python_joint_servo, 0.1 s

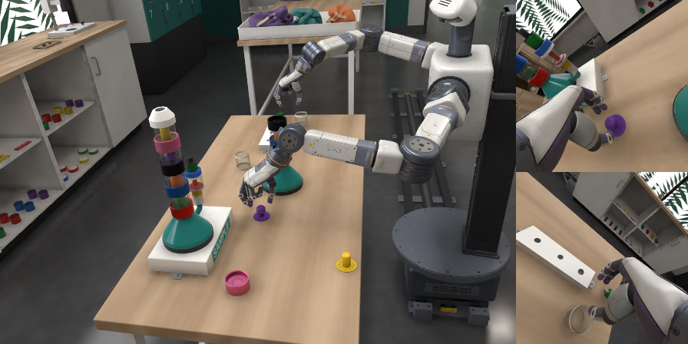R joints 103 18 -95 80 -108 69 -125, 661 0 105, 0 0 -100, 98 20 0, 52, tips 15 13 124, 24 80 126, 7 80 126, -10 40 66, -22 39 59. L joints 61 81 -49 79 71 -66 20, 548 632 58, 0 0 -100, -92 -40 0, 42, tips 15 -18 124, 24 -75 125, 6 -75 125, -10 -40 66, -21 -39 60. Torso joints 435. Camera 95 1601 756, 37 -79 -49, -93 -37 -10
right.servo_j([1.796, 0.306, -1.653, 1.389, -1.877, 1.196, -2.175])
right.gripper.move(0.052)
right.move_thumb(0.015, 0.013, 0.124)
right.move_index(0.024, 0.080, 0.126)
right.move_middle(0.007, 0.080, 0.126)
right.move_ring(-0.010, 0.040, 0.066)
right.move_little(-0.022, 0.039, 0.059)
left.servo_j([1.057, 1.421, -0.852, 1.378, 1.241, -1.148, 0.352])
left.gripper.move(0.042)
left.move_thumb(0.015, -0.018, 0.124)
left.move_index(0.024, -0.075, 0.125)
left.move_middle(0.006, -0.075, 0.125)
left.move_ring(-0.010, -0.040, 0.066)
left.move_little(-0.021, -0.039, 0.060)
torso.move(0.435)

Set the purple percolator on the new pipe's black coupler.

right.move_thumb(0.015, 0.014, 0.124)
right.move_index(0.024, 0.081, 0.125)
right.move_ring(-0.010, 0.040, 0.065)
right.move_little(-0.021, 0.039, 0.060)
left.servo_j([1.053, 1.419, -0.854, 1.373, 1.247, -1.149, 0.350])
left.gripper.move(0.033)
left.move_thumb(0.015, -0.023, 0.124)
left.move_index(0.024, -0.072, 0.125)
left.move_middle(0.006, -0.073, 0.125)
left.move_ring(-0.010, -0.040, 0.064)
left.move_little(-0.021, -0.039, 0.058)
